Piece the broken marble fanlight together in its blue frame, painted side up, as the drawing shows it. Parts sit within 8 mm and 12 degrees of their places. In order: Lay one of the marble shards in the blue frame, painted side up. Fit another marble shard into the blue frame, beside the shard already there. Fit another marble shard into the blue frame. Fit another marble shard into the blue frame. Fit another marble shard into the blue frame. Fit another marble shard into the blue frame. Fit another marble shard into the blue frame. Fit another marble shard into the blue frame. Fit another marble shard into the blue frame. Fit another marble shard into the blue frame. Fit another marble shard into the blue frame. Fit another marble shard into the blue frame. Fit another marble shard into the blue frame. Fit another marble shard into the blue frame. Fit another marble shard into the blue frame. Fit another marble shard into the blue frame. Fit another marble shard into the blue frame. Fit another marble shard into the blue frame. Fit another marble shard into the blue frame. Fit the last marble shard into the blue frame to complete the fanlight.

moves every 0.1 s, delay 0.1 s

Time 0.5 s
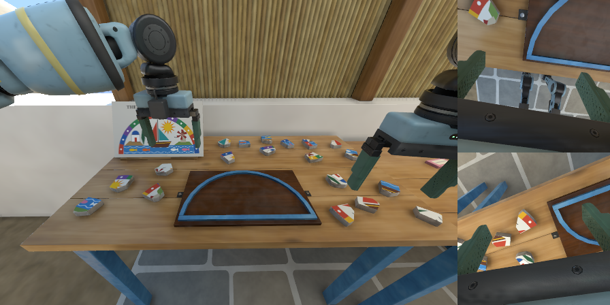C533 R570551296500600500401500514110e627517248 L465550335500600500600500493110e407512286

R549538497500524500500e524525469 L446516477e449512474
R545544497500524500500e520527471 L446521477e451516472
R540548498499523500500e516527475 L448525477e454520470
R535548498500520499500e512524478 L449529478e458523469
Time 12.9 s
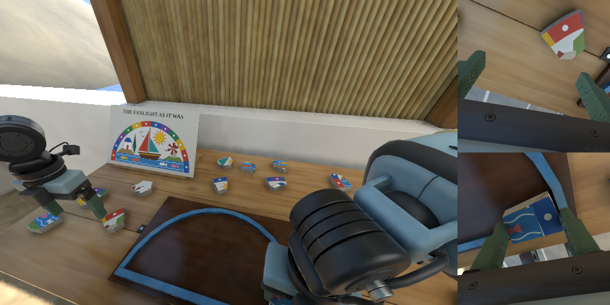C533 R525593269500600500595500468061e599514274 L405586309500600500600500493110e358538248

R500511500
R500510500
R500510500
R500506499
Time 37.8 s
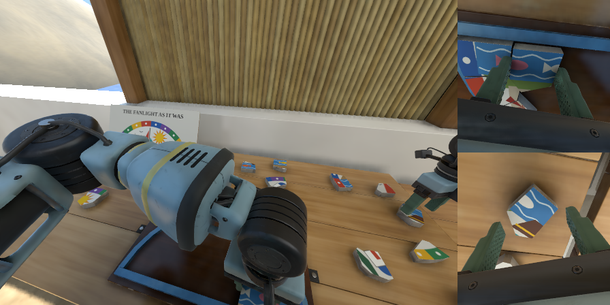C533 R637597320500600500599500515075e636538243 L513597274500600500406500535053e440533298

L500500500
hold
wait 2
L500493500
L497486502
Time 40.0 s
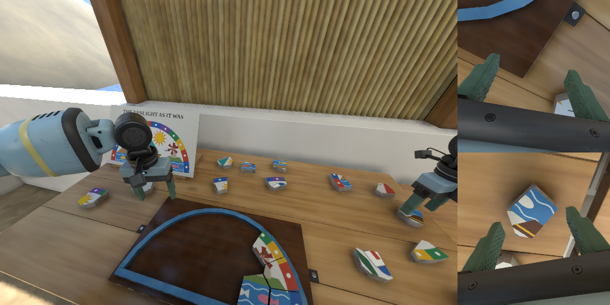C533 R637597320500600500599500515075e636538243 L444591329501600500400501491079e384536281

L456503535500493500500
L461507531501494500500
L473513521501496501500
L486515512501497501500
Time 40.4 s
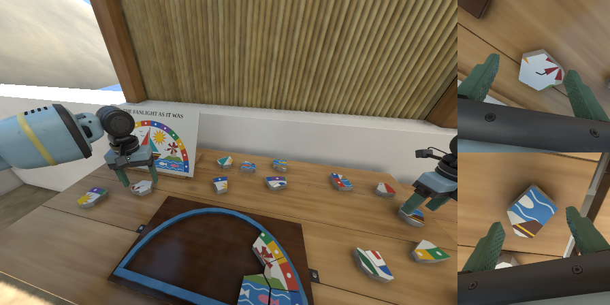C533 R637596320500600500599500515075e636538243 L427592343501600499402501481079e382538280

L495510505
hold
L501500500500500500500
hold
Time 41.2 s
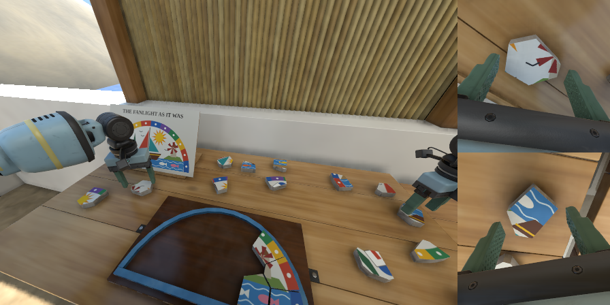C533 R637596320500600500599500515075e636538243 L422598347500600500402500478079e383540281

L501507500
hold
hold
L500500500500500500462
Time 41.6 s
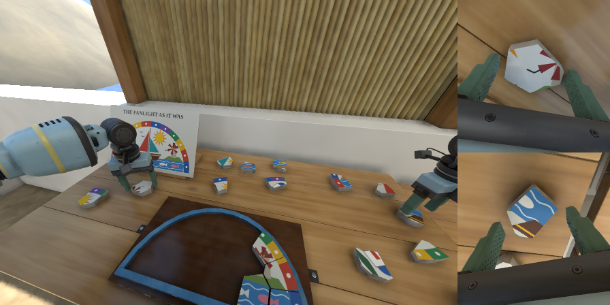C533 R637597320500600500599500515075e636538243 L422601347500600500402500478079e383541281

hold
hold
hold
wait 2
L500487500
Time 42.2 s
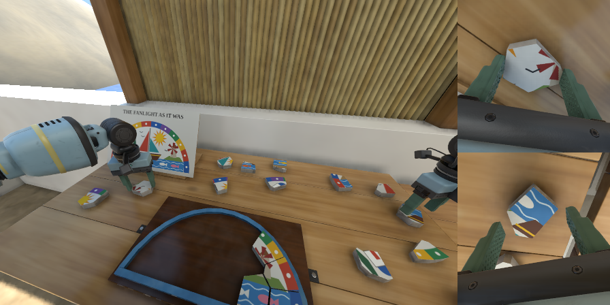C533 R637597320500600500599500515075e636538243 L422601347500600500402500478067e383541281

L503474498500499500500
L516468490500490500500
L530472480500480500500
L541483473500472500500e504487501
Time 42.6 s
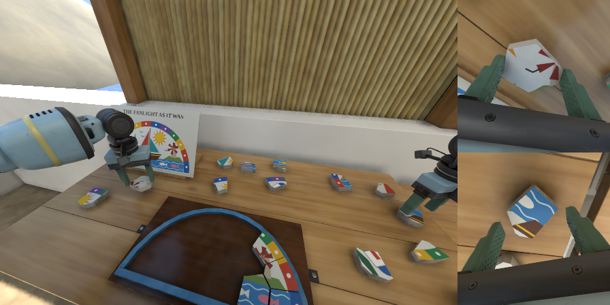C533 R637597320500600500599500515075e636538243 L425593346500600500404500472067e383538280

L546493470500467500500e507490504
L547499469500464500500e510492506
L546500470500463500500e513492508
L544500470499462499500e516494510
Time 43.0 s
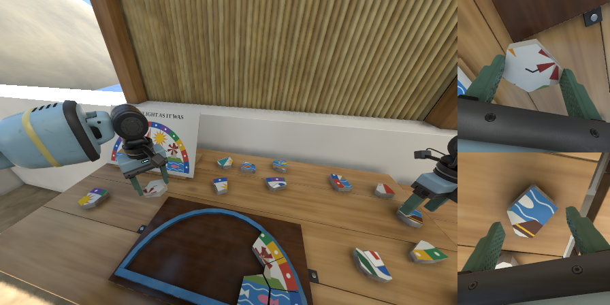C533 R637597320500600500599500515075e636538243 L444588333500600501428500431067e385534282

L544498472500461499500e519492511
L543500472500461500500e522492512
L543499472500461500500e523488511
L543500471499460499500e528485511
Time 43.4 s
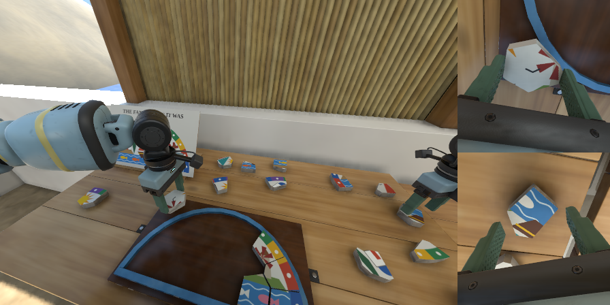C533 R637596320500600500599500515075e636538243 L463588320499600501477501403067e393530286

L544500470499459499500e532485511
L545499469500458500500e535486511
L547499469500459500500e540485510
L550499467500459500500e546486509
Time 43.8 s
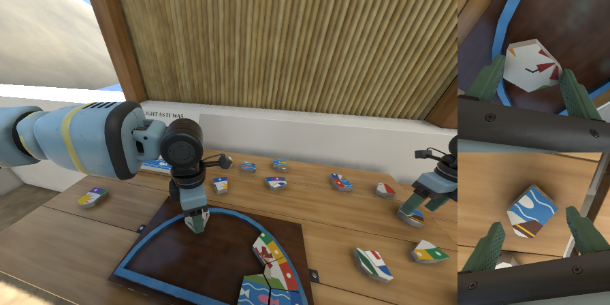C533 R637597320500600500599500515075e636538243 L480588309500600500530500405067e407524291

L549500468500462500500e548486506
L547501469500467499500
L537504475500475499500
L525507483500484499500
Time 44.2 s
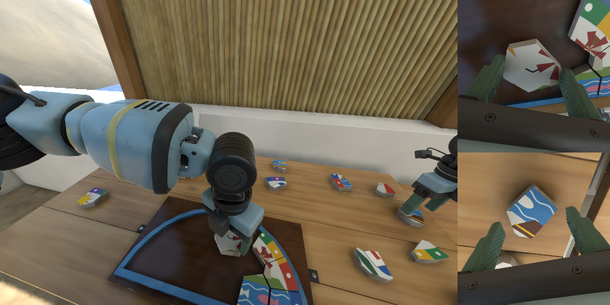C533 R637597320500600500599500515075e636538243 L501589294499600500578501437067e427518294

L514507491500491499500
hold
L501500500500499500500
hold
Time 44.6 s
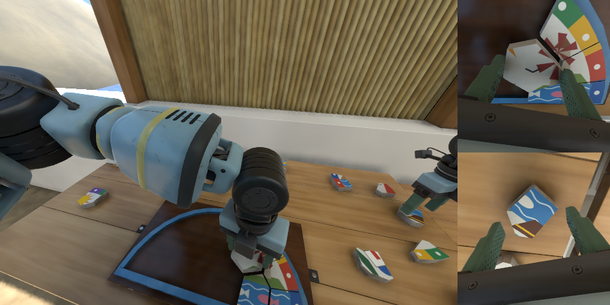C533 R637597320500600500599500515075e636538243 L510591288500600500589500455067e435518294

hold
L500500500
L500502500
L500505500
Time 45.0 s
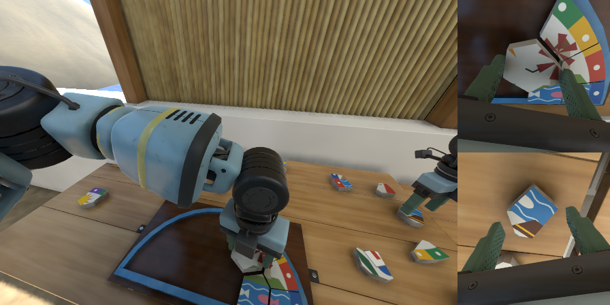C533 R637597320500600500599500515075e636538243 L510592288500600500590500456067e435518294

L500509500
L500511500
L499511500e502503501
L500508500e502500500
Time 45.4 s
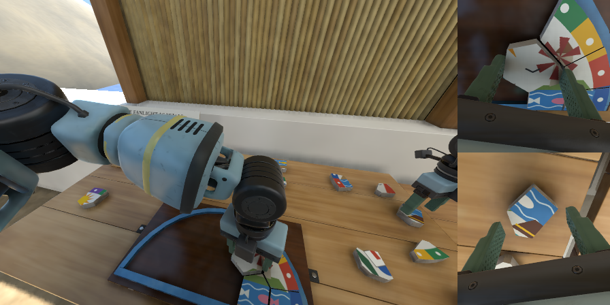C533 R637597320500600500599500515075e636538243 L510596288500600500590500456067e436520295

L502503499
L502500499
L503499499
hold
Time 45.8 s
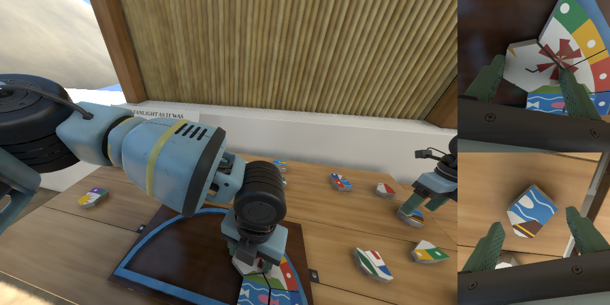C533 R637597320500600500599500515075e636538243 L511597287500600500590500456067e437520295

L501500499500500500510
L500500500500500500507
hold
hold
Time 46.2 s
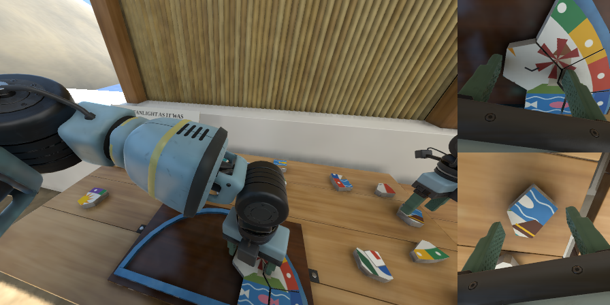C533 R637597320500600500599500515075e636538243 L512597287500600500590500455074e438520295

hold
hold
L500493500
L497487501
L479486508
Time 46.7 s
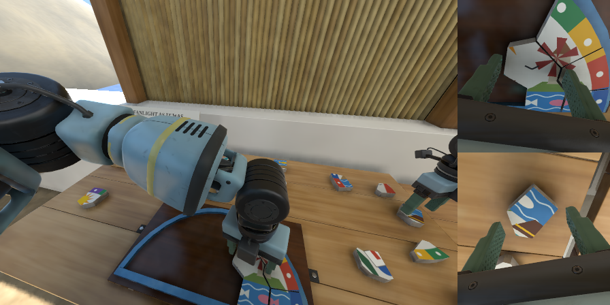C533 R637597320500600500599500515075e636538243 L511595287500600500590500456074e437520295

L460490515500499500495
L447494520499498500500e447498493
L443498522499498500500e443500489
L443500522500497500500
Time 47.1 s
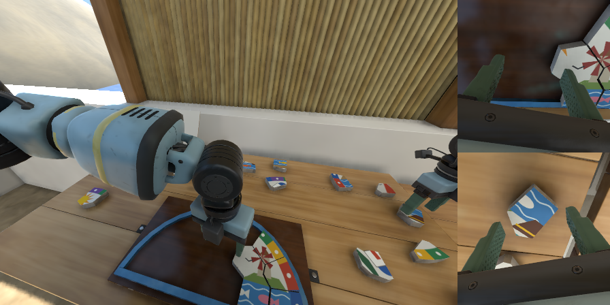C533 R637597320500600500599500515075e636538243 L494591294500600500590500457069e421518293

L442500522500497501500
L442500523500497501500
L442501523500497501500e453507477
L442500522500497501500e458506475
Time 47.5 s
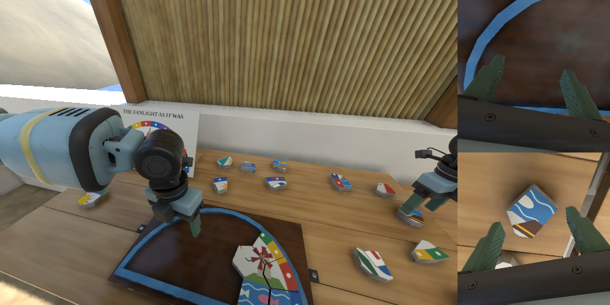C533 R637597320500600500599500515075e636538243 L468591305500600500592500461069e397521286

L442500523500497500500e461509474
L442500523500496500500e465511474
L442500523500496501500e471510476
L442500522500497501500e475509477
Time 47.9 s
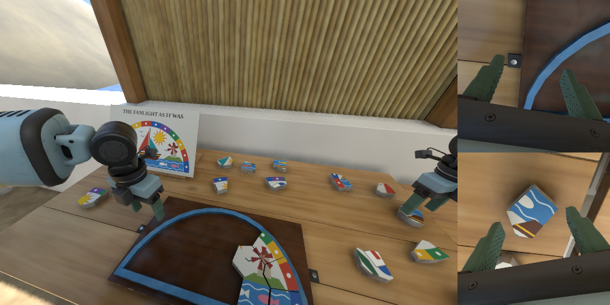C533 R637597320500600500599500515075e636538243 L446591314501600500594499465069e380525274

L443500522500497501500
L442500523500497501500
L442501523500497501500
L442500523501497500500e490506488
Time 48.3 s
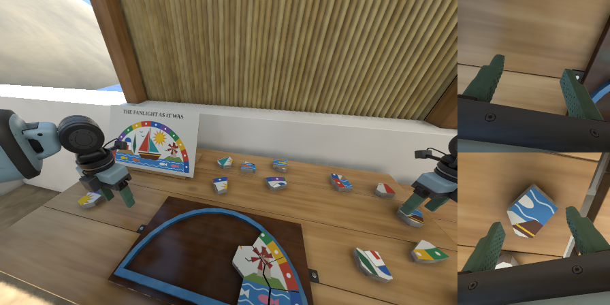C533 R637597320500600500599500515075e636538243 L420591324500600499595500470069e370530266

L443500523501497500500e493504491
L446503521500497501500e497505497
L452507519500498501500e500504501
L466513514
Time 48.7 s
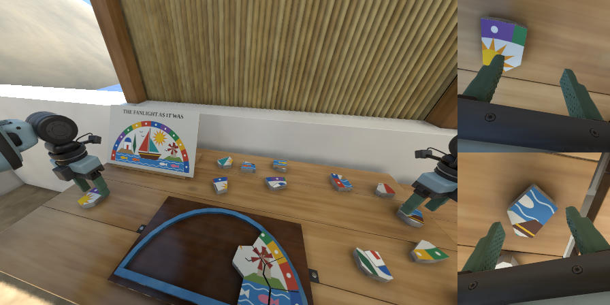C533 R637597320500600500599500515075e636538243 L396592333501600500597499474069e367533262

L481515508501499501500
L493510504
hold
L501500501500500500500
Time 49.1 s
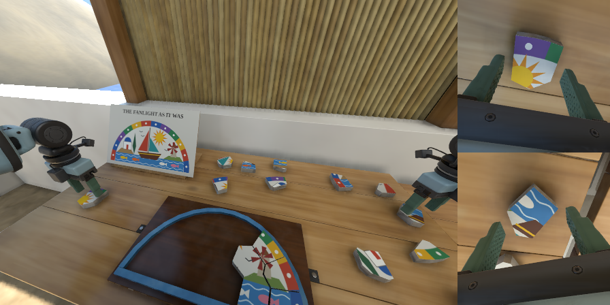C533 R637596320500600500599500515075e636538243 L385597337500600500597500475069e367535262

hold
L500500500
L500501500
L500506500
L501510500
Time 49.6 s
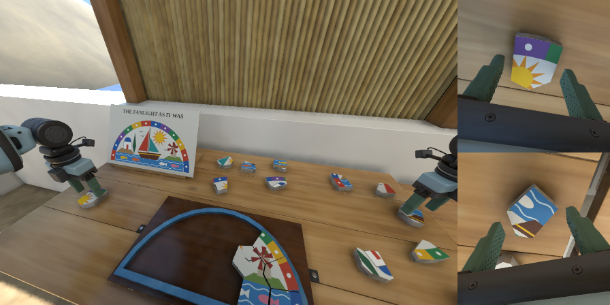C533 R637597320500600500599500515075e636538243 L385597337500600500597500475069e367535263

L501509500
L500507500
hold
hold
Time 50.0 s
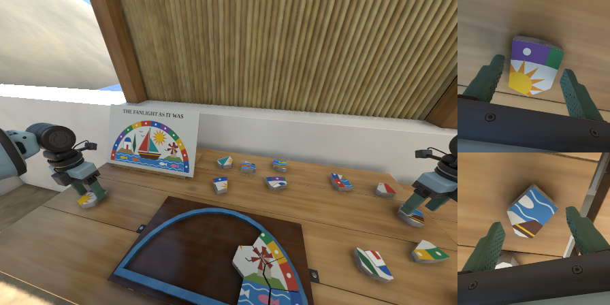C533 R637597320500600500599500515075e636538243 L386601337500600500597500475069e367536263

L500500500500500500462
hold
hold
hold
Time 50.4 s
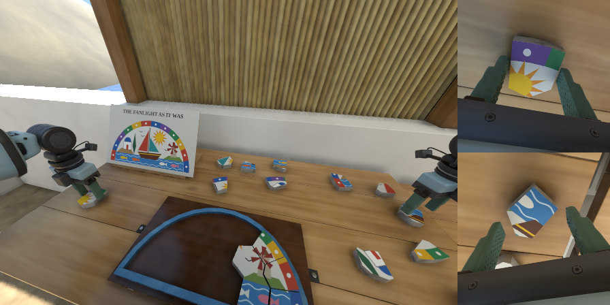C533 R637597320500600500599500515075e636538243 L385601337500600500597500475055e367536263

hold
hold
L500486500
L503473500
L518469496500501500500
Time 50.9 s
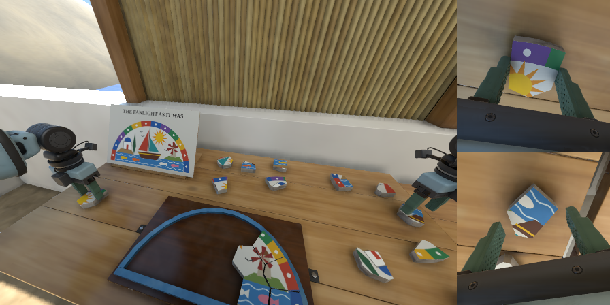C533 R637597320500600500599500515075e636538243 L385601337500600500597500475055e367536263

L535474491500503500500e503487501
L548483488500505500500e505489504
L555493486500505500500e507491507
L558499485500505500500e510492511
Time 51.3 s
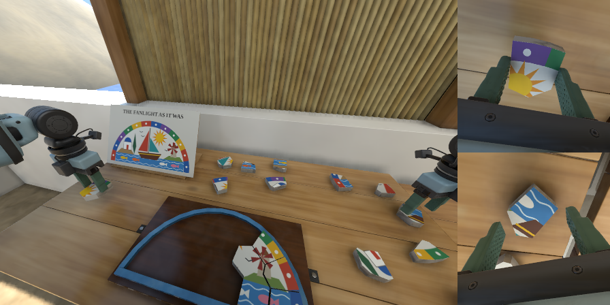C533 R637597320500600500599500515075e636538243 L396589335500600500596500473055e368531263

L559499485500506499500e512492513
L558500484499506499500e516493517
L558500485499506500500e520492520
L558500485500507500500e524491522
